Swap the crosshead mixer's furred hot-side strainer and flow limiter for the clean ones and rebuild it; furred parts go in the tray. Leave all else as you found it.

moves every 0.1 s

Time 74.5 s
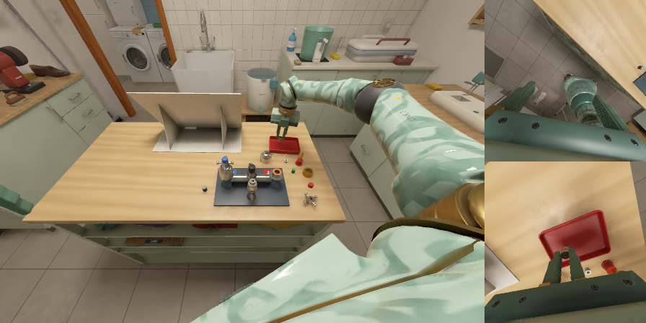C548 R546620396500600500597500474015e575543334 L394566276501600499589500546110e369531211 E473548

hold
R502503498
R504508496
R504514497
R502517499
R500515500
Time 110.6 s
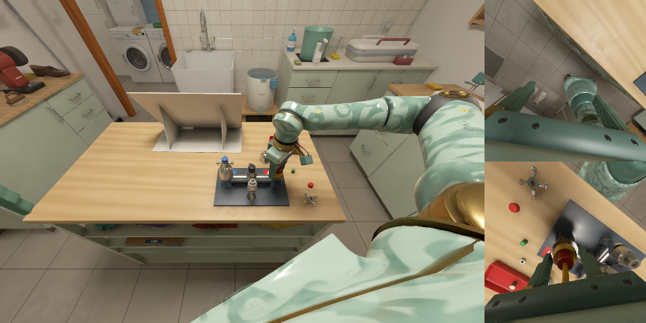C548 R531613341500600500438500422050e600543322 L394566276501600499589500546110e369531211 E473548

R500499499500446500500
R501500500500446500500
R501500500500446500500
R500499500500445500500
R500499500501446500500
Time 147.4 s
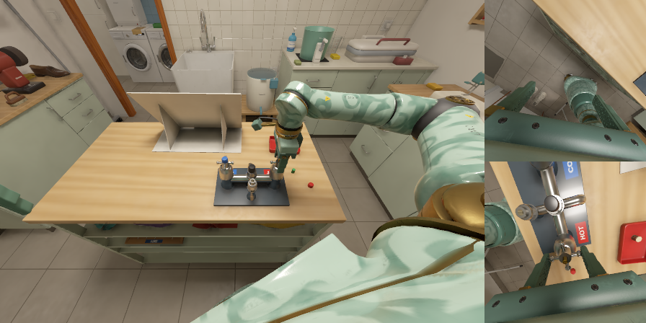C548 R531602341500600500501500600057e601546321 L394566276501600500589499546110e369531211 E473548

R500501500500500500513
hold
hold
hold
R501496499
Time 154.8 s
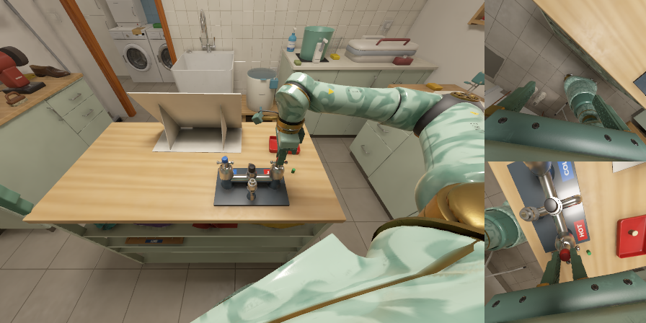C548 R531597341500600500507500600020e601544322 L394566276501600500589499546110e369531211 E473548

R500498500
R500497500
hold
hold
R500497500501500501513
hold
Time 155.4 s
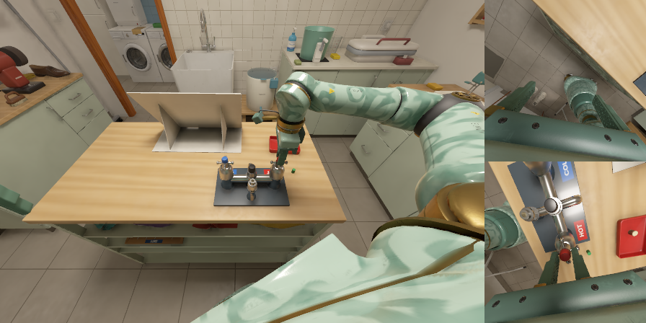C548 R531597341500600500507500600033e601544321 L394566276501600499589500546110e369531211 E473548

R500499499500500500500
hold
R500497500
R501490500
R497484497
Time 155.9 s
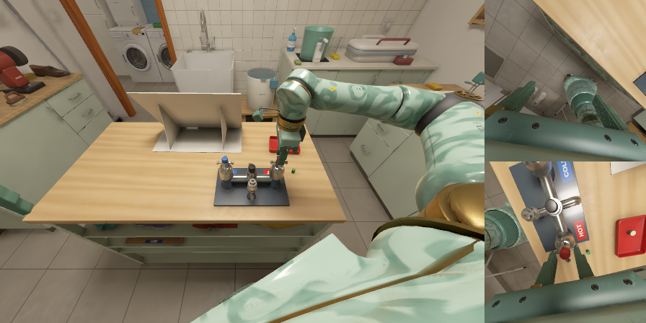C548 R531596341500600500507500600033e601543321 L394566276501600499589500546110e369531211 E473548

R491482493
R480487487500501500509
R468496479
R462507474
R461517474
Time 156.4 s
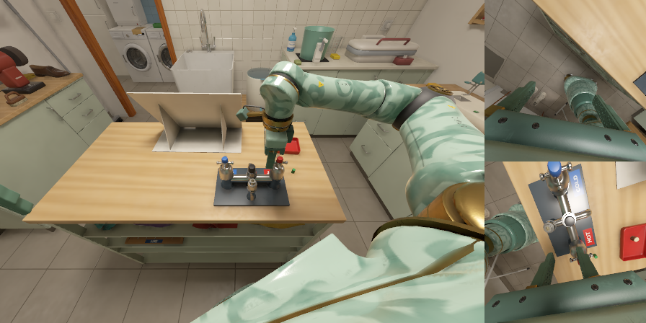C548 R519591332500600501508499600042e590544328 L394566276501600499589500546110e369531211 E473548

R469523479
R481525487500501500500
R492521494
R498514498
R500508499
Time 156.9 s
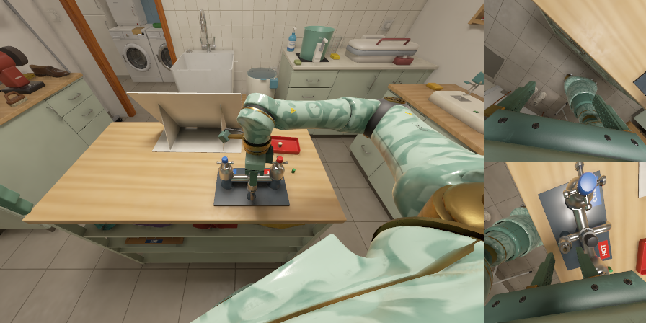C548 R509602326500600500509499600042e581552331 L394566276501600499589500546110e369531211 E473548

R500504500
R500501500
hold
hold
R500506500
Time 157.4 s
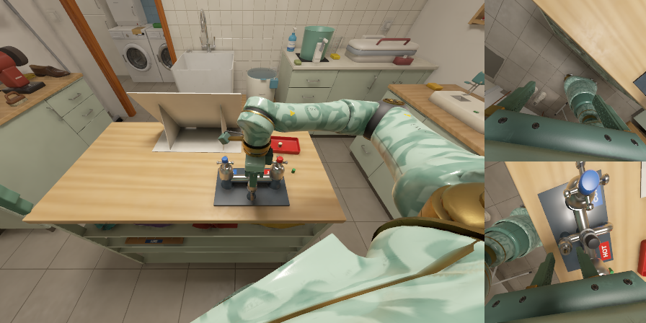C548 R509603326500600501509499600042e581552331 L394566276501600499589499546110e369531211 E473548

R500513501
R500518501
R500520500e501507498
R500515499
R500509499
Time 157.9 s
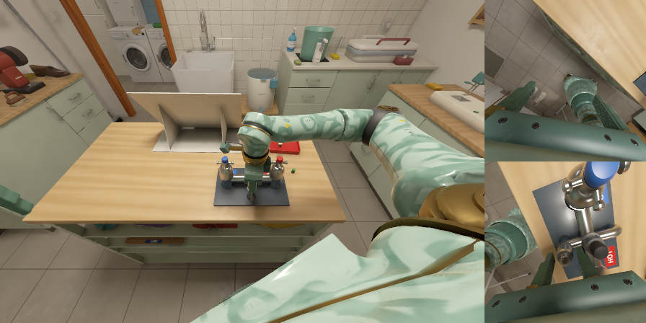C548 R509612327500600500509500600042e581556330 L394566276501600499589499546110e369531211 E473548

R500505500
hold
hold
R500500499499500501460
R500500499499500501460
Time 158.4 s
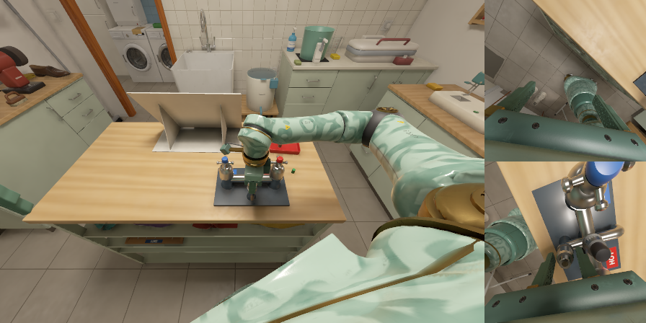C548 R509613326499600500509501600030e581557330 L394566276501600499589499546110e369531211 E473548

R500500500500500500460
hold
hold
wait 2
R500500500501477500500
R500500500501454500500
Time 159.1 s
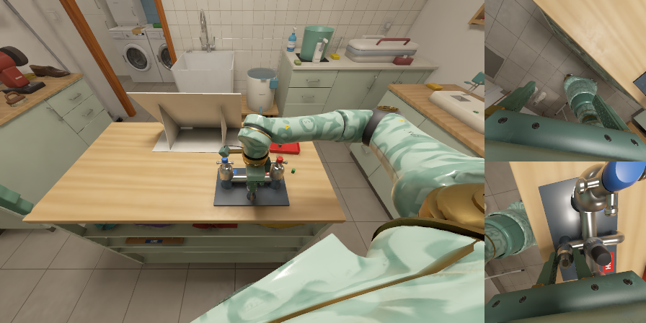C548 R509613327500600500487500599029e581556330 L394566276501600499589500546110e369531211 E473548

R500500500501444500500
R500500500501444500500
R500500500501444500500
R500500500501444500500
R500500500501444501500
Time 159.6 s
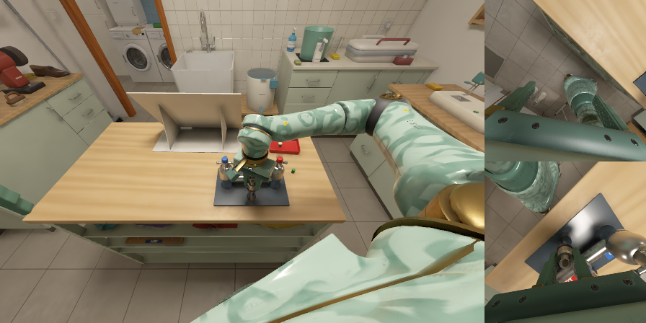C548 R509613326500600499408500539029e580550332 L394566276501600499589500546110e369531211 E473548

R500500500501444501500e499484503
R500500500501444501500
R500500500501444501500
R500500500501444501500
R500500500501445501500
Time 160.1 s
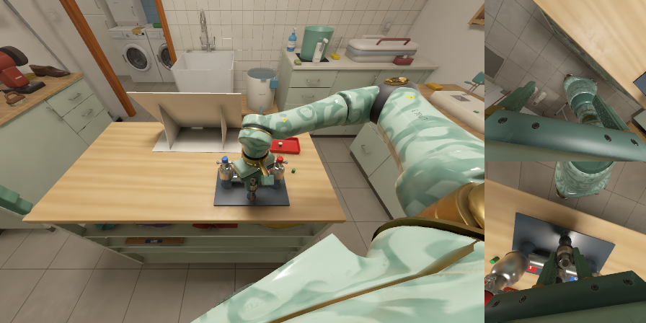C548 R509613326500600500420500440029e579542333 L394566276501600499589499546110e369531211 E473548

R500500500500444501500
R500500500500444500500
R500500500500445500500
R500500500500445500500
R500500500500445500500
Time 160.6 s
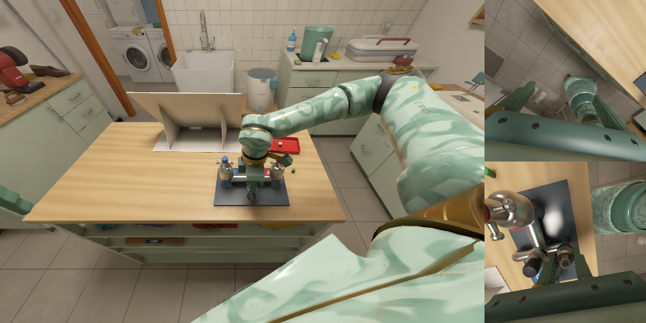C548 R509613327500600500501500400029e578537334 L394566276501600499589500546110e369531211 E473548

R500500500500445500500
R500501500500444500500e496487501
R500501500500444500500
R500501500500445500500
R500501499500445500500
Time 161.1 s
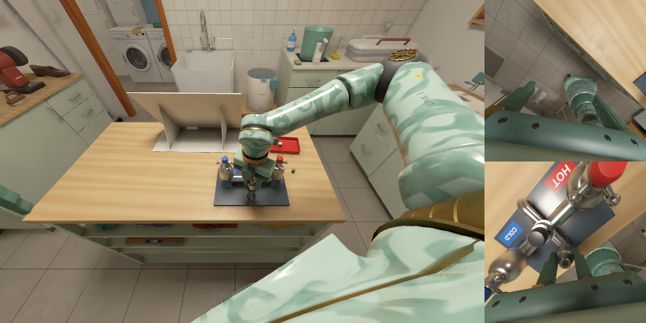C548 R509613327500600500587500450029e575530334 L394566276501600499589500546110e369531211 E473548

R500501499500445500500
R500501499500444500500
R500501499500444500500
R500501499500448500510
R500501499500467500500
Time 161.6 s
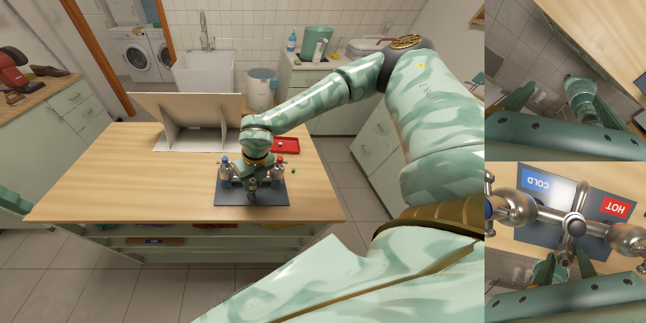C548 R509613327500600500585500553039e573525334 L394566276501600499589499546110e369531211 E473548

hold
hold
R501499500500504500500e501497500
R500499500500523500500e503502500
R500499500500543500500
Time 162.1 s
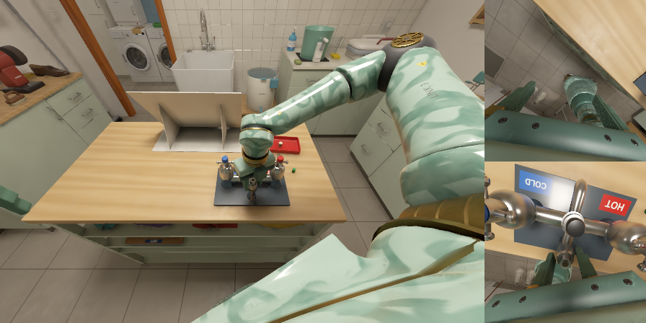C548 R509613326500600500593500536039e573525334 L394565276501600500589499546110e369531211 E473548

R500500500500553500500
R501501499500554500500
R500500500500554501500
R500499500500555500500
R500499500500555500500e503506500
